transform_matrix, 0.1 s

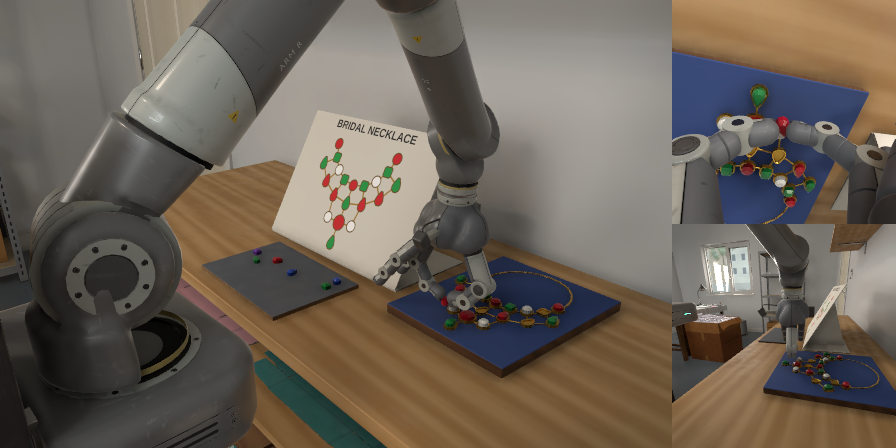R 592 38 851, -1 7 -100, -9 99 7, 6, tips 0 -17 158, 30 114 165, 0 12 161, -30 114 166. Camera -102 -517 1324, 60 71 -36, 76 -65 -3
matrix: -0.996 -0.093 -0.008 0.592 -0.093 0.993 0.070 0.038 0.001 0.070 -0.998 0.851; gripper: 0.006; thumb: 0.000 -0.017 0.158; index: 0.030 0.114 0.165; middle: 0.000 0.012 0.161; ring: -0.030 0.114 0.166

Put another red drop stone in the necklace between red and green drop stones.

matrix: -0.994 0.112 0.007 0.624 0.112 0.991 0.070 -0.016 0.001 0.070 -0.998 0.849; gripper: 0.000; thumb: 0.000 -0.015 0.157; index: 0.030 0.114 0.166; middle: 0.000 0.009 0.159
